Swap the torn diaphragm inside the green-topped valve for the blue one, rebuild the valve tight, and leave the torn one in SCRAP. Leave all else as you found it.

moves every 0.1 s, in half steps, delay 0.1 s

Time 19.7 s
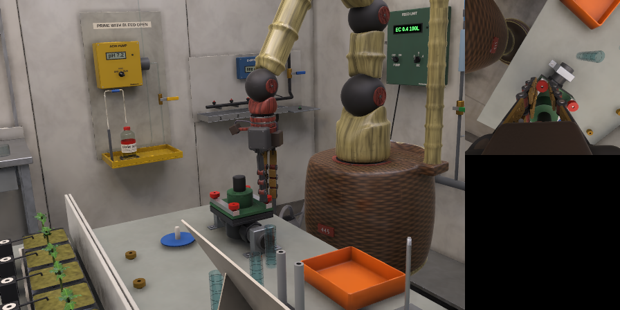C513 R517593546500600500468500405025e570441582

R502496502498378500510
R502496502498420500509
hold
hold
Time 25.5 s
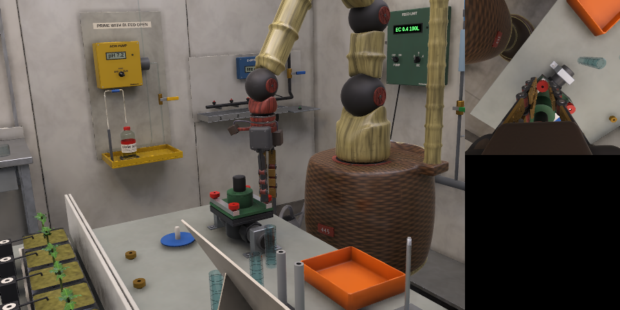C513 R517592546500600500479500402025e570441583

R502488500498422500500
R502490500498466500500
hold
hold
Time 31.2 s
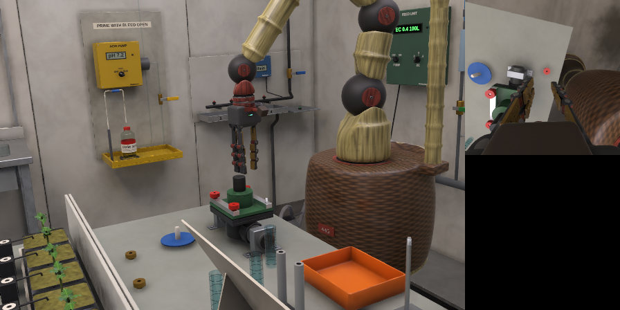C513 R505584591500600500582500557040e575437599

R439490420500612500500
R438496415500612500500
R437498413500614500500
R441502418498610502500
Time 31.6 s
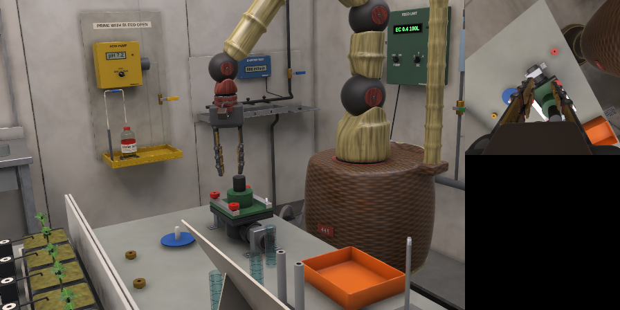C513 R494582577501600501600499492040e566439594

R449510429498604502500
R466528454498590502500
R483546477498574502500
R497548495498544502500
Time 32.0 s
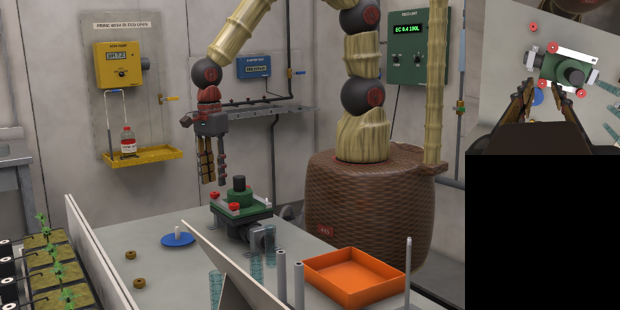C513 R483586562501600501566500424040e555443587

R502538500498518502475
R502520502
hold
hold
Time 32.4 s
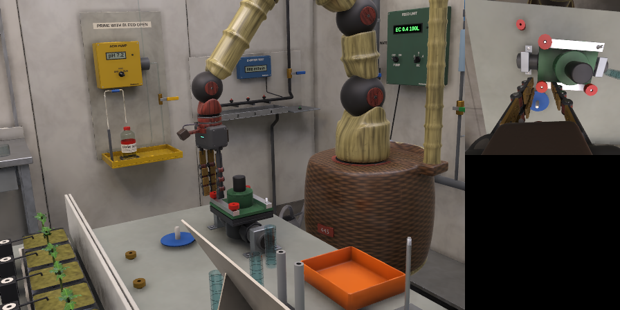C513 R483593561500600500555500416039e550447585

R502496502500500500500
hold
hold
hold
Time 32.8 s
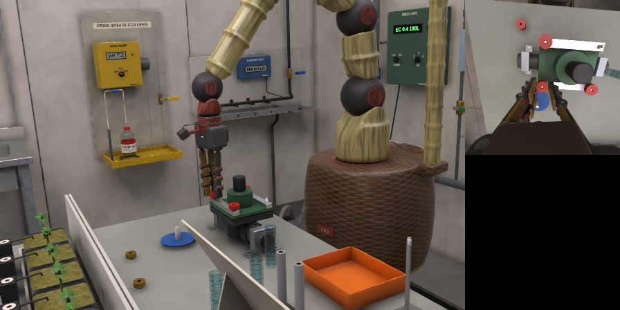C513 R483593561500600500555500416025e550447585

hold
hold
hold
hold
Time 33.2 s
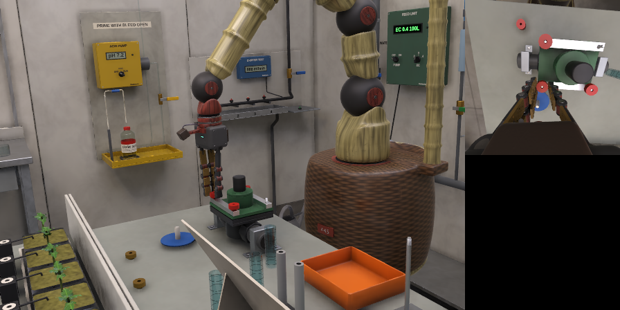C513 R483593561500600500555500416025e550447585

R502496500500450500500
R502496502500400500500
R502496502498374500500
R502496502498372500500
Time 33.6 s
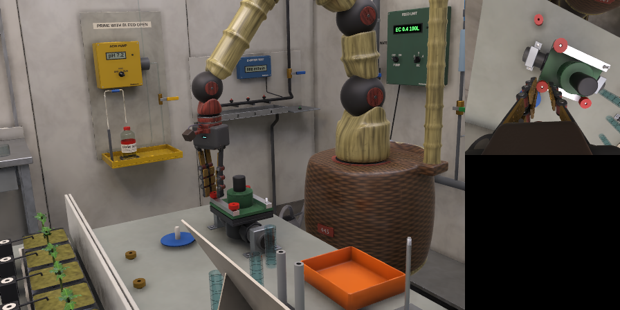C513 R483593561500600500585500447025e550447585

R502496500498372498500
R502496500500372498500
R500496500500372498500
R500496500498370498500
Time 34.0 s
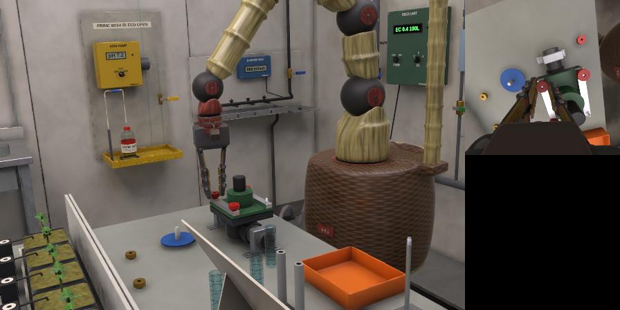C513 R483593562500600500595500532025e550447585

R500496500498370498500
R500496500500372498500
R502496498500372500500
R502496498500372500500
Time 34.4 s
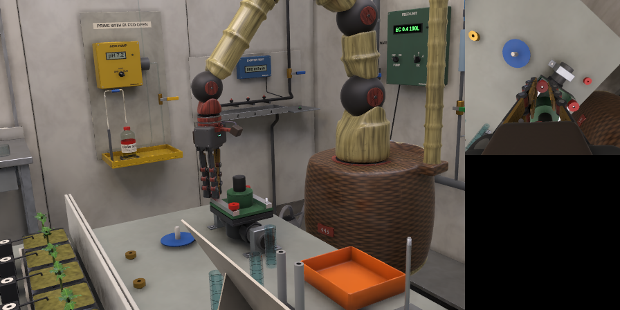C513 R483593562500600500545500590025e550447585

R502496498500372500500
R502496498498372498500
R502496498498370498500
R502496498498370498500
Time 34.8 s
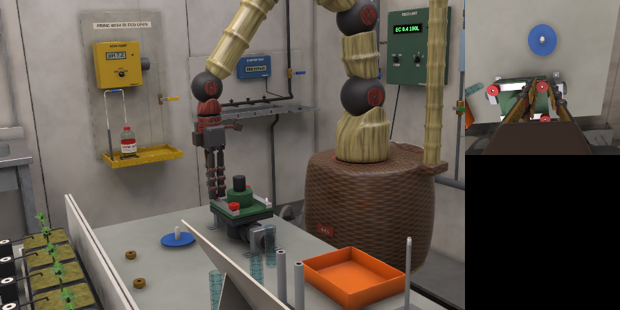C513 R482593562500600500449500586025e550447585

R504496497498372500500
R504496497498372500500
R504496497498372498500
R504496497498370498500
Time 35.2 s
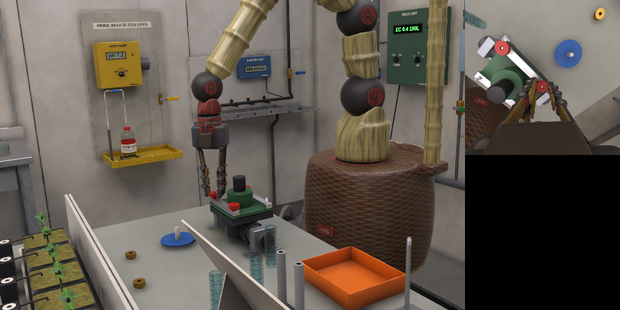C513 R482593561500600501401499514025e550447585

R504496499498370498500
R504496499498372498500
R504496499500372498500
R504496499500372498500
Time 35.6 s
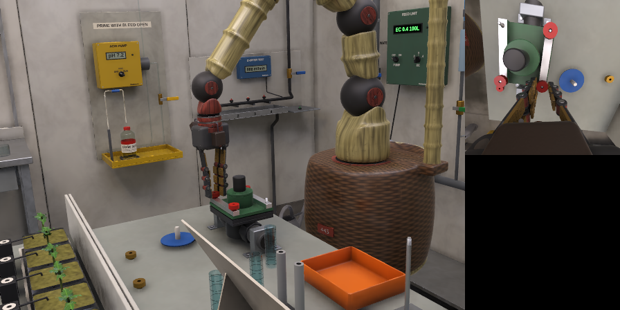C513 R483593561500600500427500432025e550447585

R504496499500370498500
R504496499500380498500
R504496499500420500500
hold
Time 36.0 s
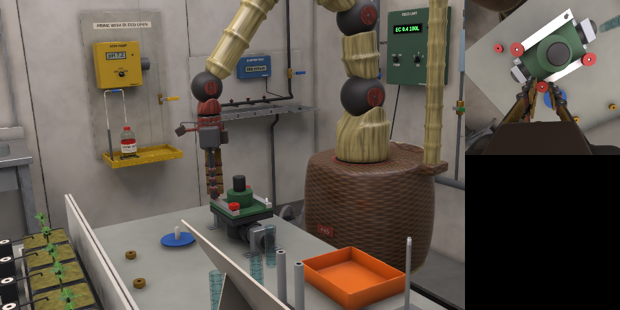C513 R483593561500600500503500400025e550447585

hold
hold
R502496500500500500510
R502496500500500500509
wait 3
